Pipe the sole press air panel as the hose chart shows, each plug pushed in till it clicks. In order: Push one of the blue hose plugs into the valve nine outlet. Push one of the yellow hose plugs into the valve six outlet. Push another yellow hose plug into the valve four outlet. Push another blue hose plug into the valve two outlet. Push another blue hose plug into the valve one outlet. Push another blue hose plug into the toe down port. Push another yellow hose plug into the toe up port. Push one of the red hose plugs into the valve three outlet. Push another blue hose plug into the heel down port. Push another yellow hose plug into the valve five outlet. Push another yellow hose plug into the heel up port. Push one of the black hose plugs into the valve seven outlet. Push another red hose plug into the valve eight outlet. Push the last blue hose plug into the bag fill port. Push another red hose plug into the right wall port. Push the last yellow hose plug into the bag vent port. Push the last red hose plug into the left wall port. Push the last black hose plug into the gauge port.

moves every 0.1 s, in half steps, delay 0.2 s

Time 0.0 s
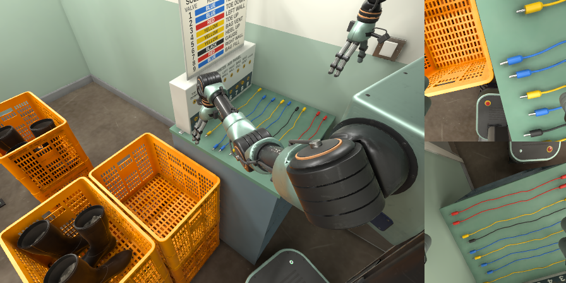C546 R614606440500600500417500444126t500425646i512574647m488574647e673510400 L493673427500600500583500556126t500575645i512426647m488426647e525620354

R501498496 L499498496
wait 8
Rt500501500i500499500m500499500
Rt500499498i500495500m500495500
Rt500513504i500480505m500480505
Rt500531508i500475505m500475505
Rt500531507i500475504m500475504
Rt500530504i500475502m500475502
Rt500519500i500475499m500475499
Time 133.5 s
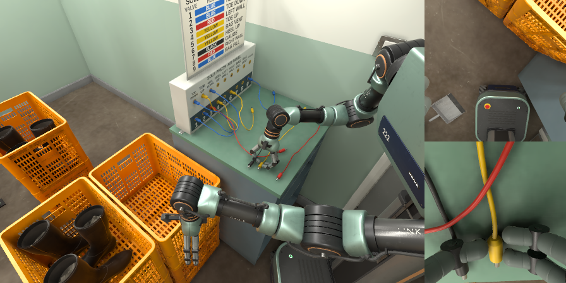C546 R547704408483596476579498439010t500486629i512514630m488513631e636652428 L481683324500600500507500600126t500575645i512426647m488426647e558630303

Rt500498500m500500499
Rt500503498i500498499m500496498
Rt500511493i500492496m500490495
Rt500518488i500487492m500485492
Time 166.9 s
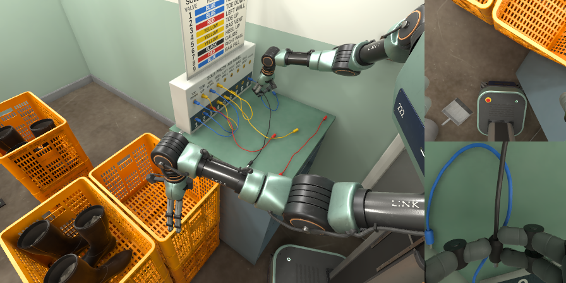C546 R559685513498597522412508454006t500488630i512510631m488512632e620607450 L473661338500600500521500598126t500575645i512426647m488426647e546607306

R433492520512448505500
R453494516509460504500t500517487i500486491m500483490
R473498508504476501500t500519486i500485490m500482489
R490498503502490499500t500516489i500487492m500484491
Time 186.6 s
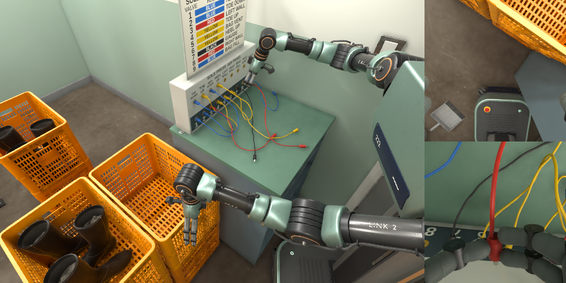C546 R541664503477597509453497412007t500487630i512510630m488512631e629616472 L480693341500600500517500598126t500575645i512426647m488426647e555640312

R524572589514516498500
R516576570512514499500
R507570540508510498500
R501552518506508498500
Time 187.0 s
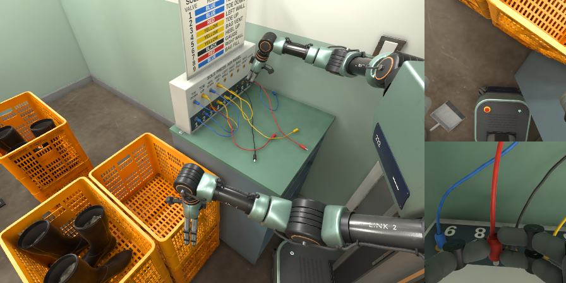C546 R547676526481596521444507418007t500487630i512510630m488512631e625622470 L480693341500600500517500598126t500575645i512426647m488426647e555640312

R498524501
Rt500515489i500488492m500486491
Rt500513491i500490493m500488493
hold
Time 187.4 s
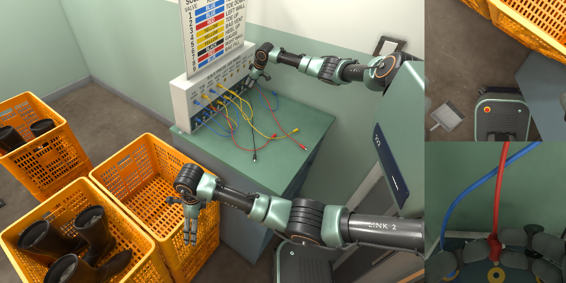C546 R548687532484595525439510421007t500487630i512510630m488512631e619628466 L480693341500600500517500598126t500575645i512426647m488426647e555640312

R501498498
hold
hold
hold
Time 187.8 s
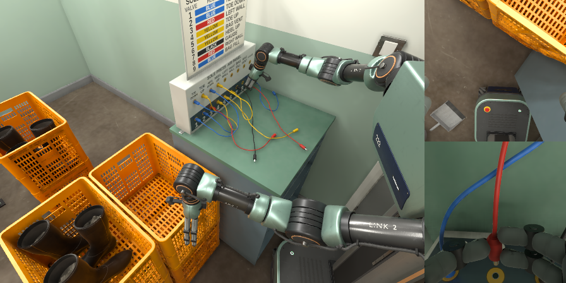C546 R548687532484595526439511421007t500487630i512510630m488512631e619628466 L480693341500600500517500598126t500575645i512426647m488426647e555640312

hold
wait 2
R493490504501504502500
R486484510501506504500
R484488511
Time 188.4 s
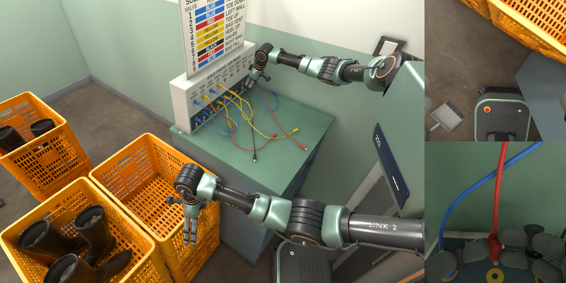C546 R548687532484595526439511421007t500487630i512510630m488512631e619628466 L480693341500600500517500598126t500575645i512426647m488426647e555640312

R490498507502502501500
R493502504
R495502504
R495500504
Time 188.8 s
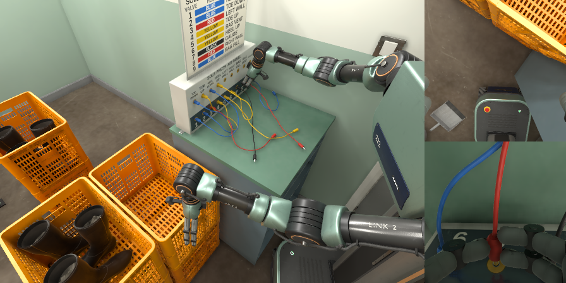C546 R544686534483595527437510423007t500487630i512510630m488512631e614628465 L480693341500600500517500598126t500575645i512426647m488426647e555640312

R492498507
R490496507
R490496507
R486496510t500515490i500488492m500486492
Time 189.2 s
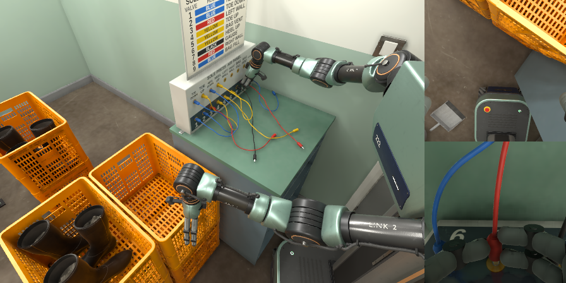C546 R543687536483595527436510423007t500487630i512510630m488512631e610628464 L480693341500600500517500598126t500575645i512426647m488426647e555640312

R485496513t500517488i500487491m500484490
R484496511t500518487i500485490m500483489
R484496511
R484496511i500486491
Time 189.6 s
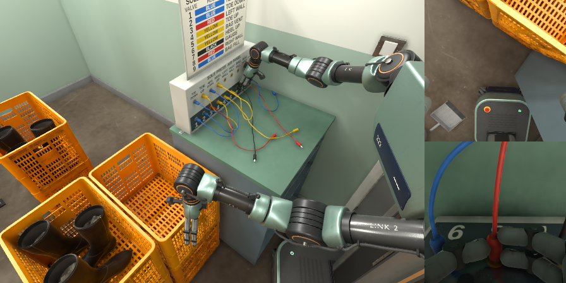C546 R541687537483595527436510423007t500487629i512510630m488512631e605627463 L481693341500600500517500598126t500575645i512426647m488426647e555640312

hold
hold
hold
hold
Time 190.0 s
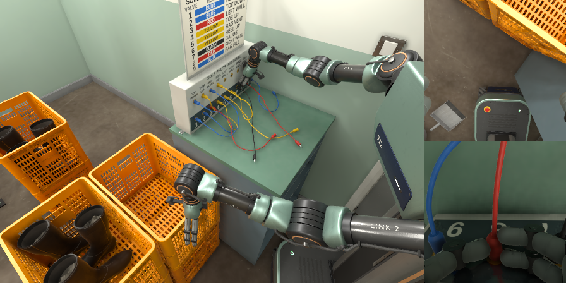C546 R540687538483595527437510423007t500487629i512510630m488512631e602626463 L481693341500600500517500598126t500575645i512426647m488426647e554640312

hold
hold
hold
hold
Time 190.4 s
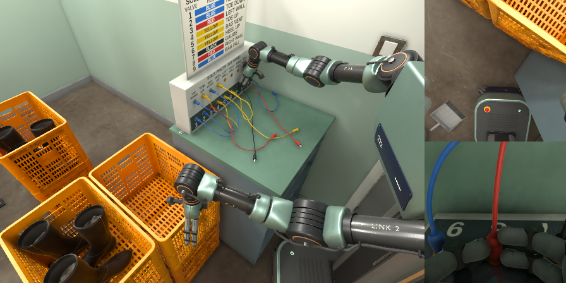C546 R540687538483595527437511423007t500487629i512510630m488512631e602626463 L481693341500600500517500598126t500575645i512426647m488426647e554640312

hold
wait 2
R495496504t500514490i500489493m500487492
R499496498t500505497i500496498m500495498
R505496494t500499500i500501500m500501500
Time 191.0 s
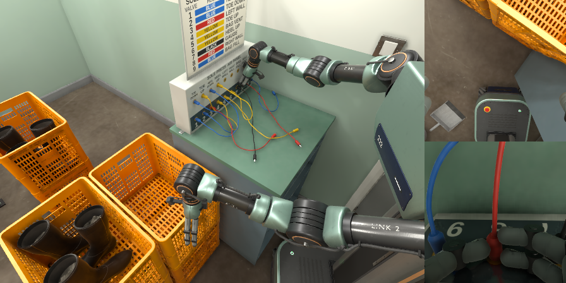C546 R540687538483595527437511423007t500487629i512510630m488512631e602626463 L481693341500600500517500598126t500575645i512426647m488426647e554640312

R510496491t500498500i500502500m500502500
R514486485t500496500i500504500m500504500
R518472482t500496500i500505500m500505500
R520462482498502501500m500504500
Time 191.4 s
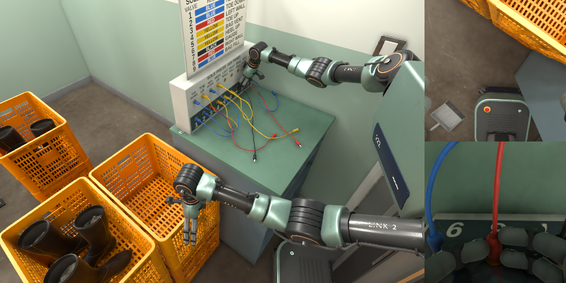C546 R541687538483595527437511423009t500486629i512511630m488512631e606628464 L480693341500600500517500599126t500575645i512426647m488426647e554640312

R522462483496502499500
R522470483494504500500i500502500
R525482485491508498500
R536506481488512495500
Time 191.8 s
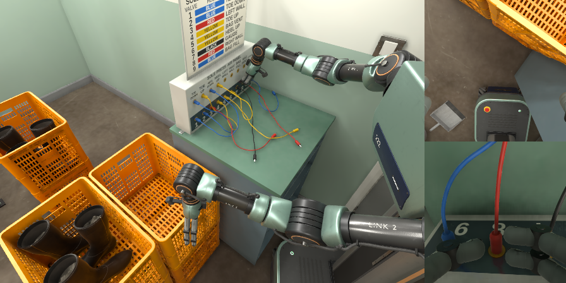C546 R544681535483595527436510424017t500482629i512516630m488517631e614627466 L480693341500600500517500598126t500575645i512426647m488426647e555640312

R546528478487514491500
R544530479490512493500
R534522482494508493500
R519508488
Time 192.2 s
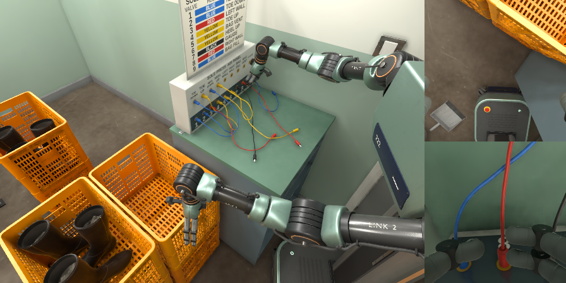C546 R551683531488597521431507428018t500482629i512517630m488517631e619626468 L480693341500600500517500598126t500575645i512426647m488426647e555640312

R510502493499502498500
R503496497
hold
hold
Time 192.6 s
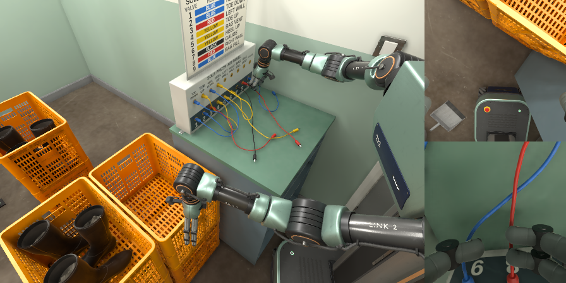C546 R555686529492598519428507431018t500482629i512517630m488517631e623626468 L480693341500600500517500598126t500575645i512426647m488426647e555640312

hold
R503496497
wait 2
R503492497 L501494498
R503482497e496488499 L501484498e496482501
R504468499e496472499 L501468498e498466501
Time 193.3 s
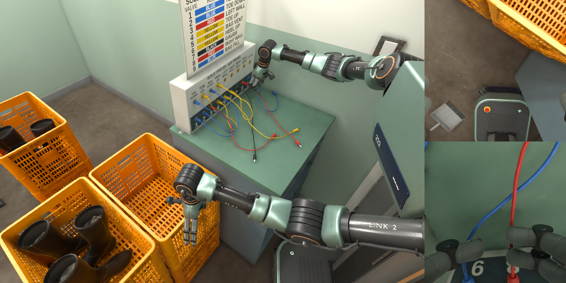C546 R555686529492598518428507431018t500482629i512517630m488517631e622626468 L480693341500600500517500598126t500575645i512426647m488426647e555640312

R503452497e496460499 L503454497e498454501
R503442497e496454501 L503444497e496452501
R503442497e496454501 L503444497e496452501
R503452497e496460499 L501452498e496452501
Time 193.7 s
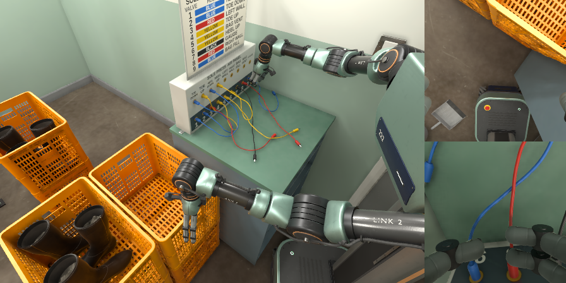C546 R555679529492598518428507431018t500482629i512517630m488517631e623620468 L480686341500600500517500598126t500575645i512426647m488426647e555635312

R503456497e495460497 L502456499e496452501
R503458497e495462497 L502458499e498454501
R503456497e495462497 L503456497e498454501
R503454495e493460498 L503456497e498454499
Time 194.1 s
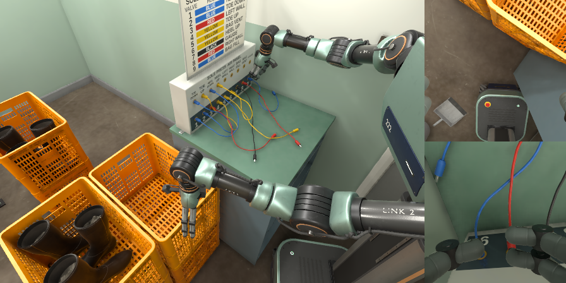C546 R556669529492598518428507431018t500482629i512517630m488517631e623611469 L480676341500600500517500598126t500575645i512426647m488426647e554626313

R503452495e493458498 L503454497e496452499
R501454498e493460498 L501456498e496450499
R501464498e493464496 L501466498e496454499
R501478498e493478496 L501480498e498466499
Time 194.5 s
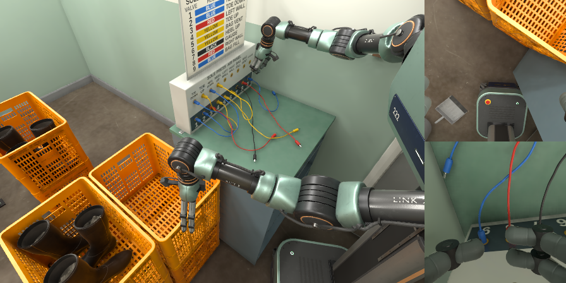C546 R556660529492598518428507431018t500482629i512517630m488517631e623602469 L480667341500600500517500598126t500575645i512426647m488426647e555617313

hold
hold
hold
R503494497
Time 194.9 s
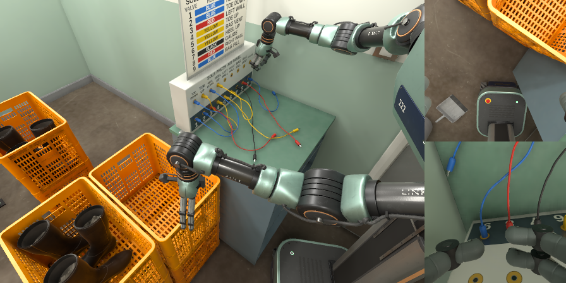C546 R555657529492598518428507431018t500482629i512517630m488517631e623596468 L480664341500600500517500598126t500575645i512426647m488426647e555611312

hold
R505494496502504499500
R503492497501512498500
R517516493503526495500
R539556491502538493500
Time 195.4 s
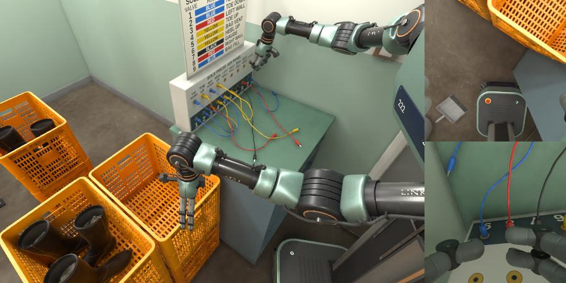C546 R556656529492598519427507432018t500482629i512517630m488517631e623596468 L480664341500600500517500598126t500575645i512426647m488426647e555611312

R561582488505544496500
R577588486508546500500 L503496497
R585580486510544505500
R587574485509542510500
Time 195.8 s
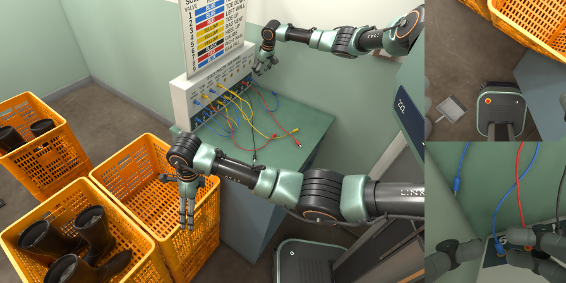C546 R562666528500598521414511451018t500482629i512517630m488517631e625600466 L480664341500600500517500598126t500575645i512426647m488426647e555611312

R583574486510538512500
R573578487508534512500
R551568489505524509500
R527548494
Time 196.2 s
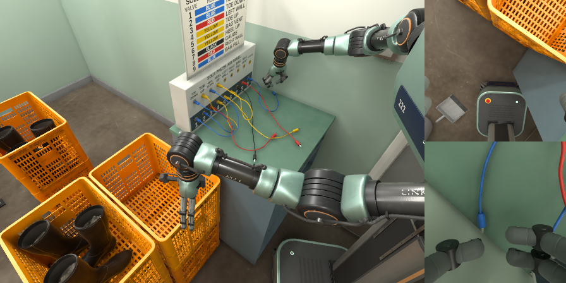C546 R579683526503596528403509479018t500482629i512517630m488517631e639599466 L480664341500600500517500598126t500575645i512426647m488426647e555611312

R510524497
R503508497500500500500
hold
hold
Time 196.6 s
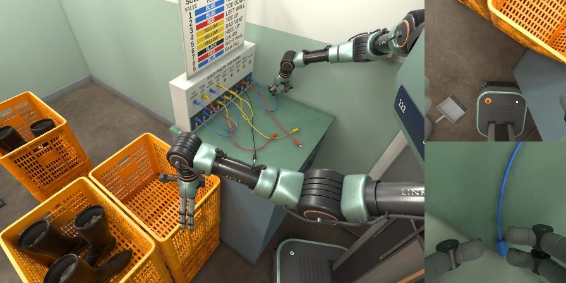C546 R586694525502596529401505490018t500482629i512517630m488517631e641603463 L480664341500600500517500598126t500575645i512426647m488426647e554611312

R496512495
R490530495
R492538494500502500500
R497534497
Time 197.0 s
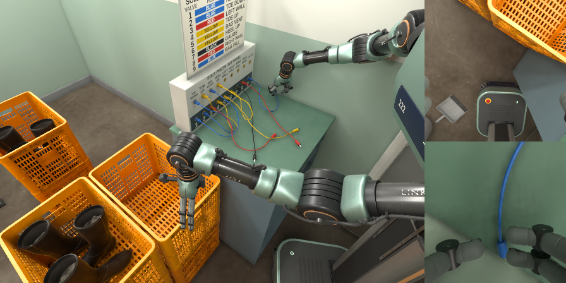C546 R586695525502595530401505490018t500482629i512517630m488517631e641605462 L480664341500600500517500598126t500575645i512426647m488426647e555611312

R501524496
R503516497
hold
R501500498
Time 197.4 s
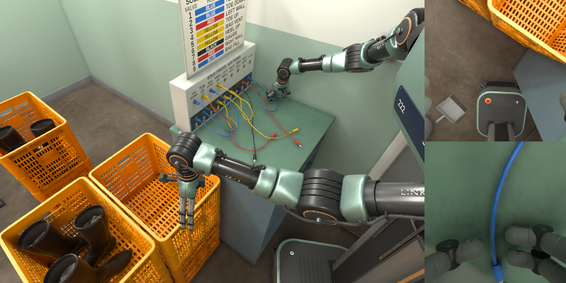C546 R585703525503596529401505491018t500482629i512517630m488517631e635611458 L480664341500600500517500598126t500575645i512426647m488426647e555611312

Ri500500501
hold
Rt500505500i500497501m500495500
R503498497i500496501
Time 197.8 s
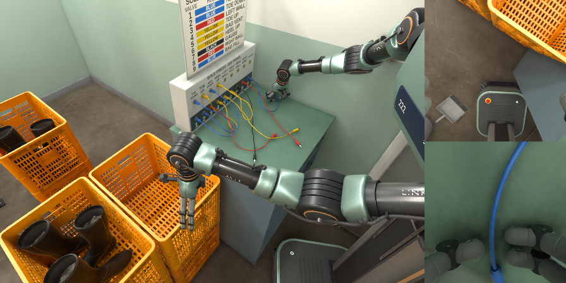C546 R585704525502596529401505491018t500482629i512516630m488517631e634612458 L480664341500600500517500598126t500575645i512426647m488426647e555611312

Rt500505500i500496500m500495499
Rt500504500i500495500m500494499
Rt500503500i500495500m500495500
Rt500503500m500495500
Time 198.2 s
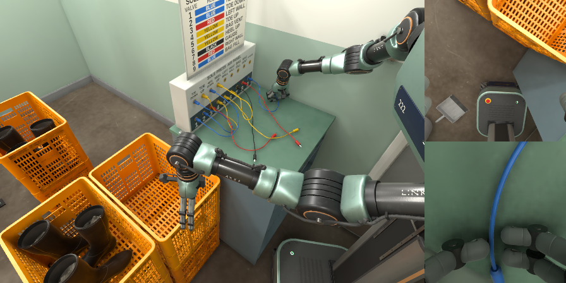C546 R584704525502596529401505491009t500487629i512513630m488512631e635612458 L480664341500600500517500598126t500575645i512426647m488426647e555611312

Rt500503500i500496501m500495500
Rt500504500i500496501m500495500
Rt500504500i500496501m500495500
Rt500505500i500495500m500495500
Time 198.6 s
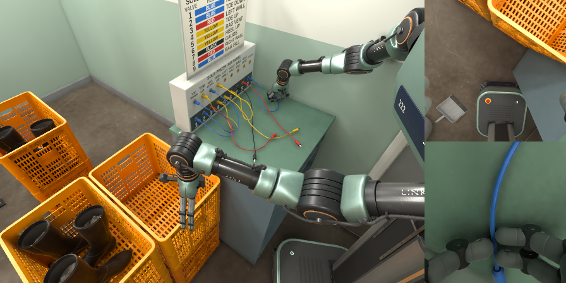C546 R585704525502596529401505491000t500490630i512508630m488506631e635612458 L480664341500600500517500598126t500575645i512426647m488426647e555611312

Rt500505499i500495500m500495500
Rt500501498i500494499
Rt500504497i500497499m500497498
Rt500508494i500495496m500494495
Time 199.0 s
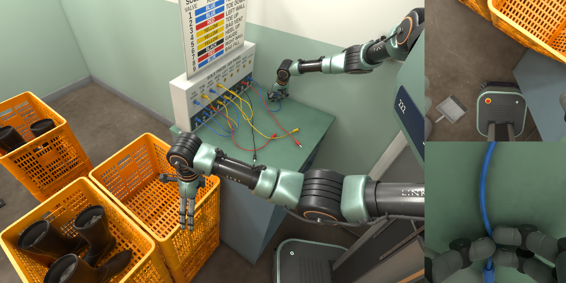C546 R584704525502596529401505491000t500491632i512506632m488504632e635612458 L480664341500600500517500598126t500575645i512426647m488426647e555611312

Rt500512492i500493495m500492494
Rt500513492i500492495m500491494
R501496498
R502486499
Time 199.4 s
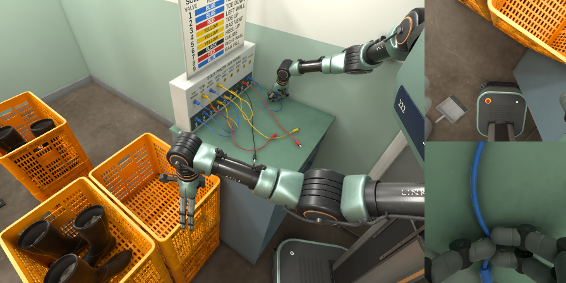C546 R585704525502596529401505491000t500492630i512504630m488503631e635612458 L480664341500600500517500598126t500575645i512426647m488426647e555611312

R501476496t500511492
R494474479t500508494i500494497m500493496
R487478462t500506496i500496498m500495497
R484486453
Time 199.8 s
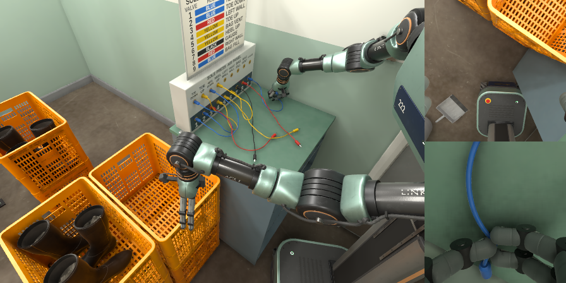C546 R584702524502596530401505491000t500492631i512504631m488503631e636611459 L480664341500600500517500598126t500575645i512426647m488426647e555611312

R482494453
R489510470
R496520485
R501516496
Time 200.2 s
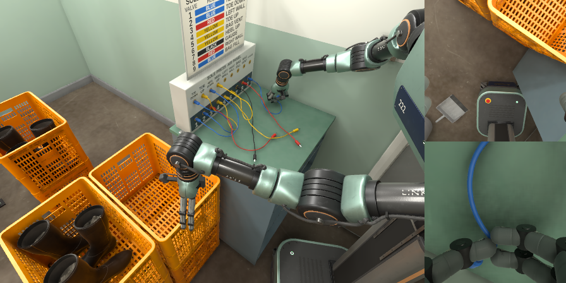C546 R581700516502595530401505491000t500492631i512504631m488503631e640610459 L480664341500600500517500598126t500575645i512426647m488426647e555611312

hold
hold
hold
Rt500504496i500498498m500497498
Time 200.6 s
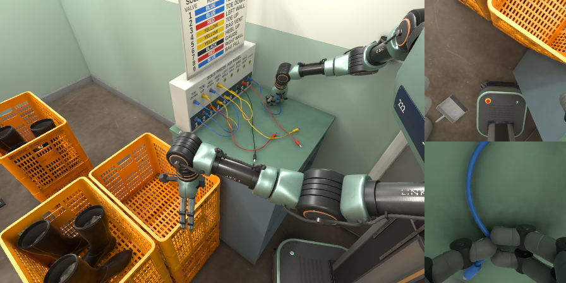C546 R581703515502596529401505491000t500492631i512504631m488503631e639613457 L480664341500600500517500598126t500575645i512426647m488426647e555611312

Rt500499498i500504499m500504499
Rt500492499i500510500m500511500
Rt500490500i500512501m500514500
Rt500490500i500511501
